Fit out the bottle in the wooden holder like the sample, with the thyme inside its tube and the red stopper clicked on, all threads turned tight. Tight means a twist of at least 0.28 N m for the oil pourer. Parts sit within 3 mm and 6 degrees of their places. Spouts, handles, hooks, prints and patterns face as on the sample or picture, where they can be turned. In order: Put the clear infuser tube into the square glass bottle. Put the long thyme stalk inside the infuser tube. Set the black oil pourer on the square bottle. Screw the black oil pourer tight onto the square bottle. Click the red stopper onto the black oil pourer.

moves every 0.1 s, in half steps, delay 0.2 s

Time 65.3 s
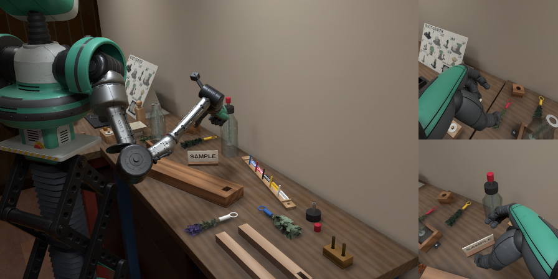C522 R490633610452577542570505571061t515509625i524586625m506586625r490540566l478539560e441628518 L399606688567574495480511403032t515486624i515421626m507457574r490460566l479461559e308636640

R572520418484506486500
R572520418486506486500
R572520418486506486500
R572520418486506488500
R574520417486506488500
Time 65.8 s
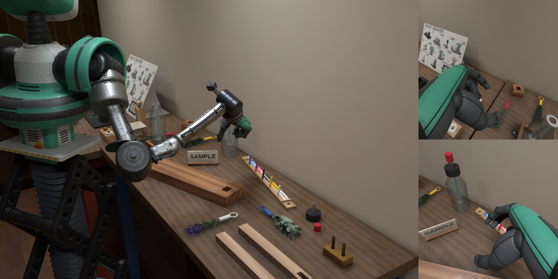C522 R510639588464587534574505567062t515508625i524586625m506586625r490540566l479539560e443624513 L399606688567574495480511403032t515486624i515421626m507457574r490460566l479461559e308636641

R574520419486506486500
R572520420484506486500
R572520418484508486500
R572520418486508486500
R572520420486506486500
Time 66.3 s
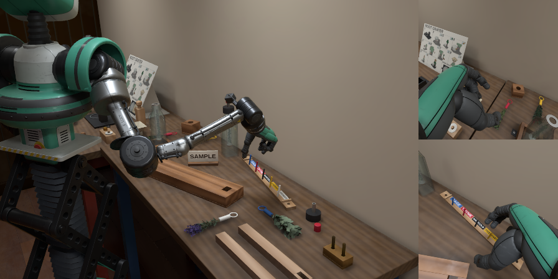C522 R530645566475594523578505562062t515508625i524586625m506586625r490540566l479539560e447619511 L399606688567574495480511403032t515486624i515421626m507457574r490460566l479461559e308636641

R572522420486506486500
R574520419486506486500
R574522419486506486500
R574520419483508484500
R572522420483508484500
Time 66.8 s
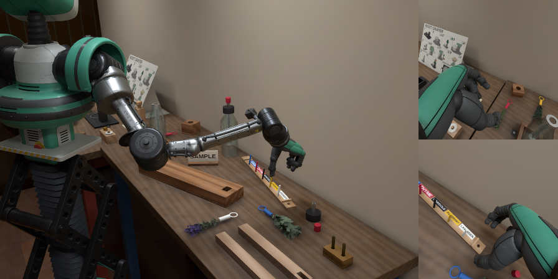C522 R550651545487598513582503557062t515508625i524586625m506586625r490540566l479539560e454615511 L399606688567574495480511403032t515486624i515421626m507457574r490460566l479461559e308636640

R572520420486506486500
R569520424486506486500
R545512452
hold
hold
